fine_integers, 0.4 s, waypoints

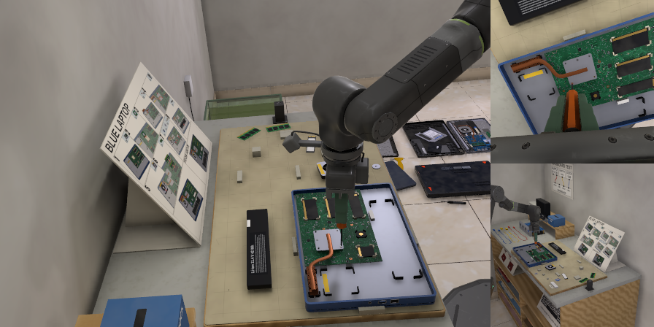R 435 449 128, 0 0 -100, 24 -97 0, 17. Base. Camera 226 1138 724, 42 -72 -55, -89 -44 -10
43526,44871,12825,-31175,-3874,74,1674,0,0,0

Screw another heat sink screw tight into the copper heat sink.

43532,44867,12562,-29649,10408,-38,15,-7,12,-1
